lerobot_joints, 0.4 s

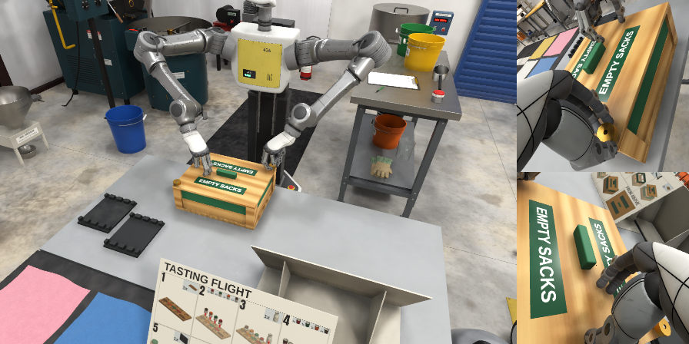R joints 93 45 -105 98 71 -25 38, 731 -24 129, 1 1 -100, 65 76 1, 57, tips 13 14 134, 26 86 135, 7 87 135, -11 43 71. L joints 104 70 -133 119 33 -12 68, 627 232 132, 1 0 -100, -71 70 -1, 19, tips 16 -33 134, 26 -68 136, 7 -67 135, -11 -46 60. Torso joints 715. Base. Camera 1699 489 918, -77 -23 -60, -30 95 2
{"right_j1.pos": 92.7, "right_j2.pos": 45.3, "right_j3.pos": -105.0, "right_j4.pos": 97.7, "right_j5.pos": 70.5, "right_j6.pos": -24.9, "right_j7.pos": 37.9, "right_grip.pos": 55, "right_thumb_x.pos": 12.5, "right_thumb_y.pos": 13.8, "right_thumb_z.pos": 134.1, "right_index_x.pos": 25.6, "right_index_y.pos": 86.3, "right_index_z.pos": 135.1, "right_middle_x.pos": 7.1, "right_middle_y.pos": 87.0, "right_middle_z.pos": 135.0, "right_ring_x.pos": -10.6, "right_ring_y.pos": 43.1, "right_ring_z.pos": 71.0, "left_j1.pos": 104.2, "left_j2.pos": 69.7, "left_j3.pos": -133.3, "left_j4.pos": 118.9, "left_j5.pos": 33.1, "left_j6.pos": -11.6, "left_j7.pos": 68.5, "left_grip.pos": 18, "left_thumb_x.pos": 15.6, "left_thumb_y.pos": -32.6, "left_thumb_z.pos": 133.8, "left_index_x.pos": 25.5, "left_index_y.pos": -68.2, "left_index_z.pos": 135.5, "left_middle_x.pos": 6.5, "left_middle_y.pos": -66.6, "left_middle_z.pos": 134.7, "left_ring_x.pos": -11.5, "left_ring_y.pos": -46.4, "left_ring_z.pos": 59.9, "t1.pos": 714.6, "forward.pos": 0.0, "left.pos": 0.0, "turn_left.pos": 0.0}

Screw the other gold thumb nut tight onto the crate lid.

{"right_j1.pos": 92.2, "right_j2.pos": 45.3, "right_j3.pos": -104.9, "right_j4.pos": 97.7, "right_j5.pos": 69.4, "right_j6.pos": -24.8, "right_j7.pos": 38.6, "right_grip.pos": 52, "right_thumb_x.pos": 12.5, "right_thumb_y.pos": 16.8, "right_thumb_z.pos": 134.1, "right_index_x.pos": 25.6, "right_index_y.pos": 86.4, "right_index_z.pos": 135.1, "right_middle_x.pos": 7.2, "right_middle_y.pos": 86.3, "right_middle_z.pos": 135.1, "right_ring_x.pos": -10.6, "right_ring_y.pos": 43.1, "right_ring_z.pos": 71.0, "left_j1.pos": 111.2, "left_j2.pos": 61.8, "left_j3.pos": -147.2, "left_j4.pos": 106.4, "left_j5.pos": 20.8, "left_j6.pos": 18.0, "left_j7.pos": 65.3, "left_grip.pos": 4, "left_thumb_x.pos": 15.7, "left_thumb_y.pos": -50.9, "left_thumb_z.pos": 128.4, "left_index_x.pos": 24.0, "left_index_y.pos": -57.9, "left_index_z.pos": 132.4, "left_middle_x.pos": 6.5, "left_middle_y.pos": -60.6, "left_middle_z.pos": 132.7, "left_ring_x.pos": -11.5, "left_ring_y.pos": -46.0, "left_ring_z.pos": 60.4, "t1.pos": 714.7, "forward.pos": 0.0, "left.pos": -0.2, "turn_left.pos": 0.0}
